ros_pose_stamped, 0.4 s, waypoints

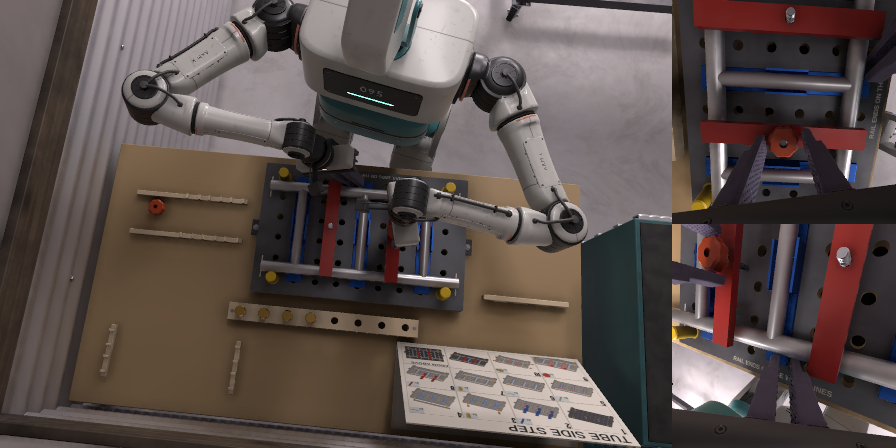R 258 8 887, -10 45 -89, 19 -87 -47, 13. L 354 133 923, 0 0 -100, -92 -40 0, 47. Base. Camera 659 95 2110, -23 -8 -97, -30 95 -1
right_pose: {position: {x: 0.2576, y: 0.0084, z: 0.8870}, orientation: {x: -0.965, y: -0.102, z: 0.026, w: 0.238}}
right_gripper: {position: 0.0127}
left_pose: {position: {x: 0.3543, y: 0.1332, z: 0.9235}, orientation: {x: -0.837, y: 0.547, z: 0.002, w: 0.000}}
left_gripper: {position: 0.0474}
base: {forward: 0.0000, left: 0.0000, turn_left: 0.000}

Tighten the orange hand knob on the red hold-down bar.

right_pose: {position: {x: 0.2596, y: 0.0085, z: 0.8869}, orientation: {x: -0.966, y: -0.102, z: 0.024, w: 0.238}}
left_pose: {position: {x: 0.3544, y: 0.1339, z: 0.9235}, orientation: {x: -0.992, y: 0.126, z: 0.002, w: -0.001}}
base: {forward: 0.0000, left: 0.0001, turn_left: 0.000}
